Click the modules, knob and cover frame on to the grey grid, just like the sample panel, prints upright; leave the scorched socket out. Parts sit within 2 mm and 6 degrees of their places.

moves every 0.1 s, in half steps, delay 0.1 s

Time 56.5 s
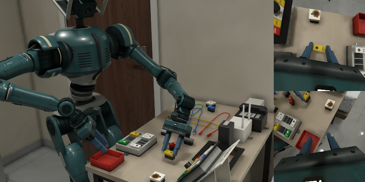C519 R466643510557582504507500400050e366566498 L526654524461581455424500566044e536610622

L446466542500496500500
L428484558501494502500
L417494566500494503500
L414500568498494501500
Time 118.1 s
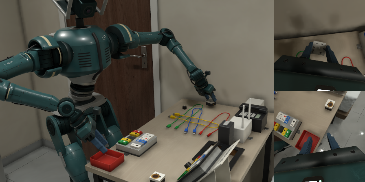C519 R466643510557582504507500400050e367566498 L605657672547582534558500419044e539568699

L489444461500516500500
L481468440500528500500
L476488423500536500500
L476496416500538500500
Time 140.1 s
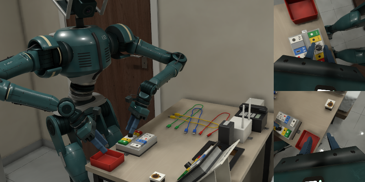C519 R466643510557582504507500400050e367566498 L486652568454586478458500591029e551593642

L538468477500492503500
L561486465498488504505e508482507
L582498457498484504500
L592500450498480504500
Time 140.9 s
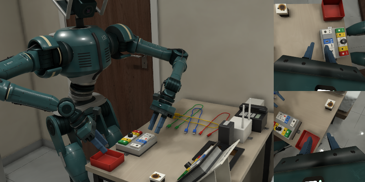C519 R466643510557582504507500400050e367566498 L517647550456583466438500579035e553589642

L597500446495480504500
L597500446495480504500
L597502446497478502500
L594502446497478502500
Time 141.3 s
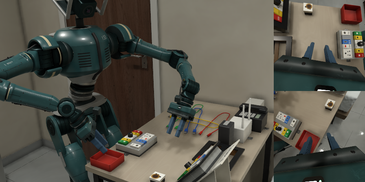C519 R466643510557582504507500400050e367566498 L537647539459580457427499569035e551590635

L595506447496480501500
L592512450496482501500
L574522458497484500500
L552530469497488500500
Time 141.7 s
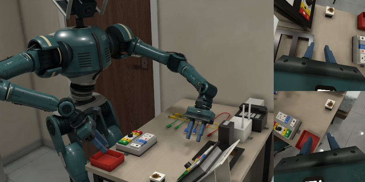C519 R466643510557582504507500400050e367566498 L555650528463579450419500559035e547592623

L528528484
L511520494
L502510499
hold
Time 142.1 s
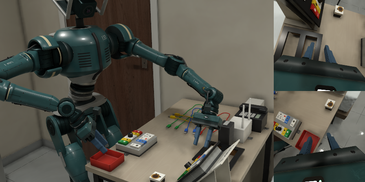C519 R466643510557582504507500400050e367566498 L559654526465578449418500557035e545593619

hold
hold
hold
L500506500
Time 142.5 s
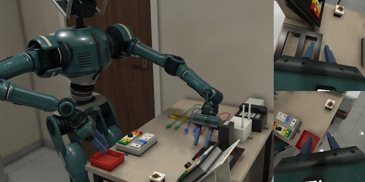C519 R466643510557582504507500400050e367566498 L559654526465578449418500557035e545593619

L502514499
L502526499
L500532500
L500528500
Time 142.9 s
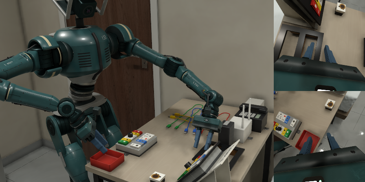C519 R466643510557582504507500400050e367566498 L559659526465578449418500557035e543595617

L500518500
hold
hold
hold
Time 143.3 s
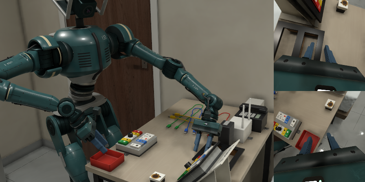C519 R466643510557582504507500400050e367566498 L559661526465578449418500557035e542596616

L502500499500498500465
hold
hold
hold
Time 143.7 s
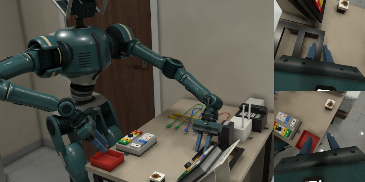C519 R466643510557582504507500400050e367566498 L559661526465578448417500556020e542596616

hold
hold
hold
hold
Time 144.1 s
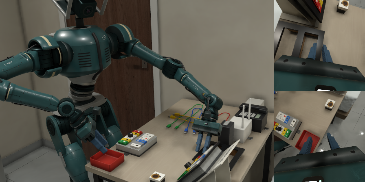C519 R466643510557582504507500400050e367566498 L559661526465578448417500556020e542596616

L498496501
L498488501
L498474501
L492466503
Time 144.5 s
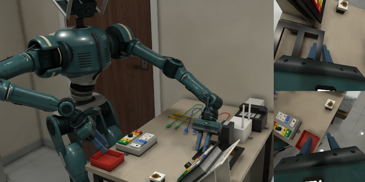C519 R466643510557582504507500400050e367566498 L559659526465578448417500556020e543595617

L475464516
L455470530
L434480546
L419490555e526488580
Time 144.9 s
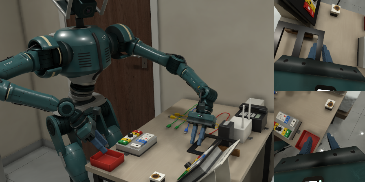C519 R466643510557582504508500400050e367566498 L551653532466578448417501556020e549593630

L409496559
L408498558
L408500558
L410500556
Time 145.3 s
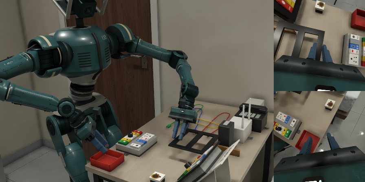C519 R466643510557582504507500400050e367566498 L533652544466579448417500556020e552591645

L409498552
L406498547
L400500544
L397500539
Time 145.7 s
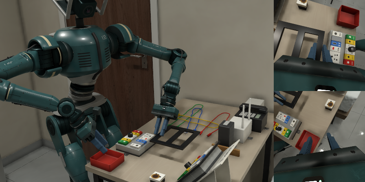C519 R466643510557582504507500400050e367566498 L513652555466579449417500556020e552591653

L397500536
L397498536
L397498536498500501500
L400500534e481540494
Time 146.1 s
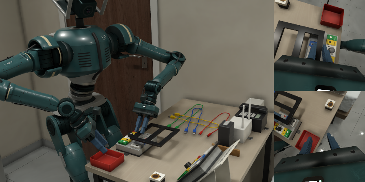C519 R466643510557582504507500400050e367566498 L492652562465578449417500556020e550597654

L411502528e479540485
L427504519e480538483
L453504510
L477506502
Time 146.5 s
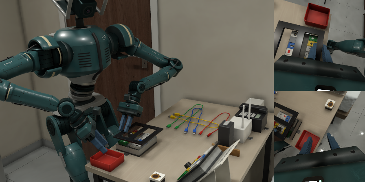C519 R466643510557582504507500400050e367566498 L477653567465578448417500556020e546605651

L492504499
hold
hold
hold
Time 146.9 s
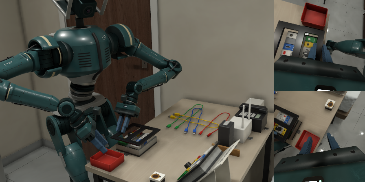C519 R466643510557582504507500400050e367566498 L475653567465578449417500556020e545606650

hold
hold
hold
L501502502500500497500
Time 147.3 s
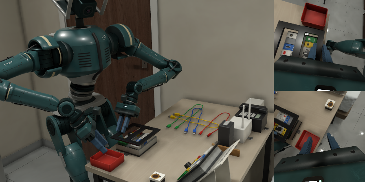C519 R466643510557582504507500400050e367566498 L476653567465578448417500556020e545606650

L501504502
L501506502
L501510502502500499500
L501514502
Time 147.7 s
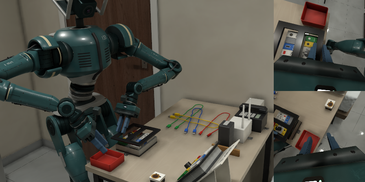C519 R466643510557582504507500400050e367566498 L476655567466579449417501556020e545606650

L500516500
L500514500502500503500
L500508500504500505500
L501506502505500506500
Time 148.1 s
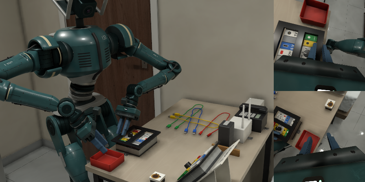C519 R466643510557582504507500400050e367566498 L476657567464579450417498556020e544607650

L503506500504500505500
L502504499502500503500
L500502500
hold
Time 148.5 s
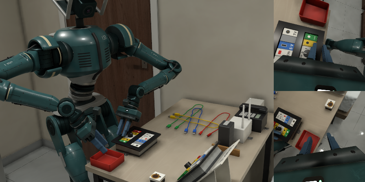C519 R466643510557582504507500400050e367566498 L476658567462579452417495556020e545606650

hold
L500500500500500500510
L500500500500500500506
hold
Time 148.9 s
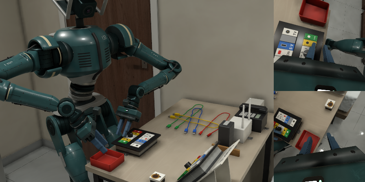C519 R466643510557582504507500400050e367566498 L476658567462579452417495556027e545606650

hold
hold
hold
L500490500
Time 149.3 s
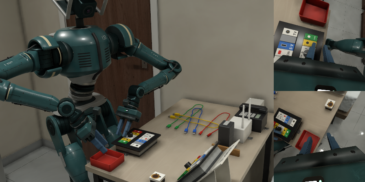C519 R466643510557582504507500400050e367566498 L476658567462579452417495556026e545606650

L500482500
L503474500
L506472498
L522480493499500498500
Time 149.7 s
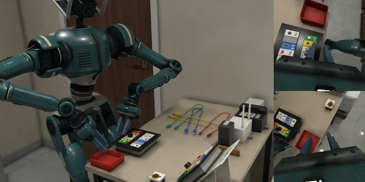C519 R466643510557582504507500400050e367566498 L476654567462579452417495556026e546604650

L542492486498500497500
L564502483496500495500e518464511
L573504481496500495474
L561512485498500497500
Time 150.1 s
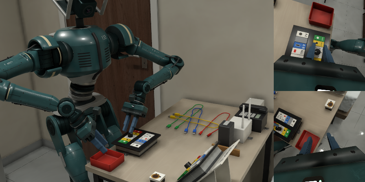C519 R466643510557582504507500400050e367566498 L488653564465579450417499556025e549598652

L539516489499500498500
L518518494
L506518498499500498500
L498522501
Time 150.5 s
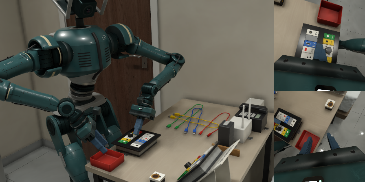C519 R466643510557582504507500400050e367566498 L493656562465579449417500556000e549597653

L498522501
L500518500
L500512500
hold
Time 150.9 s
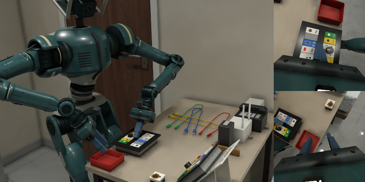C519 R466643510557582504507500400050e367566498 L493659562465579449417500556000e549599653

hold
L500518503
L501526504
L502534506
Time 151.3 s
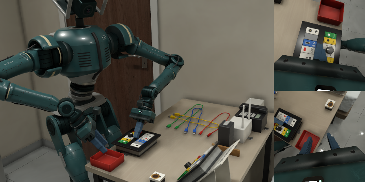C519 R466643510557582504507500400050e367566498 L493659562465578448417501557000e549599654

L503542508
L502542506
hold
L502542506509500498500
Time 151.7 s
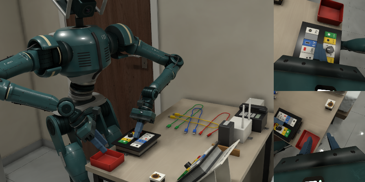C519 R466643510558582504507500400050e367566498 L493659562465577446418502557000e548599655

L502540506
L501530504
L500518503
L500512503
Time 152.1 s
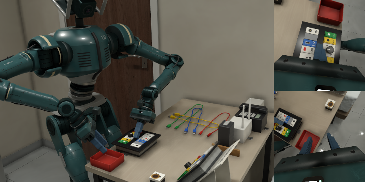C519 R466643510557582504507500400050e367566498 L493659562465578448418501557000e549599654

L500508500
hold
hold
hold
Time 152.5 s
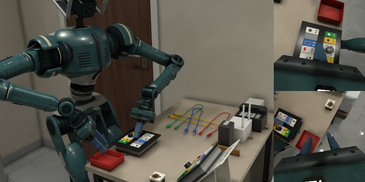C519 R466643510557582504507500400050e367566498 L493659562465578449418500557000e549599653

L500492500
L502472503
L508436511e517464513
L518410524500500500524e521444529
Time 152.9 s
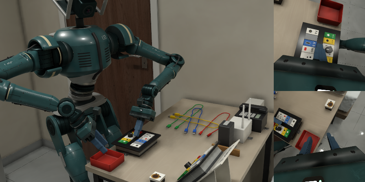C519 R466643510557582504507500400050e367566498 L494653563465579449418500557000e550596654

L531404542
L539412556500500500540
L536430556501500502540
L530448545501500502540
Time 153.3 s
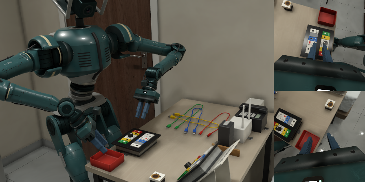C519 R466643510557582504507500400050e367566498 L501635573465579449418500557030e553583668

L519472526500500500540
L507490510
hold
hold
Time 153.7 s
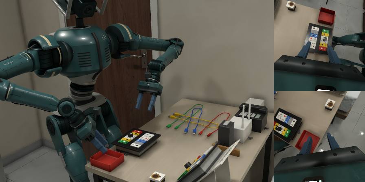C519 R466643510557582504507500400050e367566498 L503631577466579449418500557066e552579673

hold
hold
hold
hold
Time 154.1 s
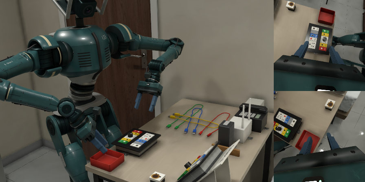C519 R466643510557582504507500400050e367566498 L503631577466579449418500557070e552580673

hold
hold
hold
hold
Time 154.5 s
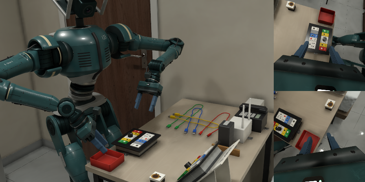C519 R466643510557582504507500400050e367566498 L503631577466579449418500557070e552580673

hold
hold
hold
hold
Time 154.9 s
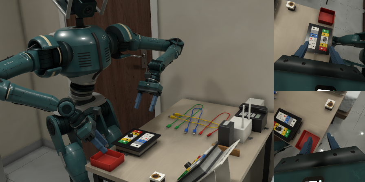C519 R466643510557582504507500400050e367566498 L503631577466579449418500557070e552580673

hold
hold
hold
hold
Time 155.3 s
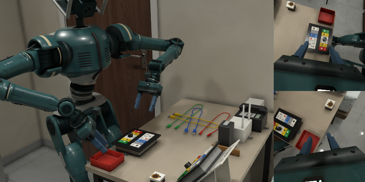C519 R466643510557582504507500400050e367566498 L503631577466579449418500557070e552580672

done
